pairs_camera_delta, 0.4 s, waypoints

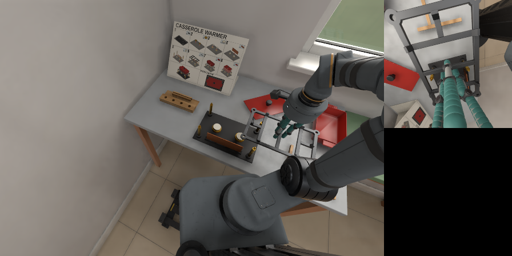R 343 21 640, 1 53 84, 5 84 -53, 20. Base. Head -4 58. Camera 1519, 0 -53 -85

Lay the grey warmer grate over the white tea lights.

position x=-142 y=-54 z=+54 rotation rx=+0.1 ry=-0.8 rz=-0.5 grip=-20 | base forward=+0 left=+0 turn_left=+0.0 | head pan=-0.1 tilt=+0.0
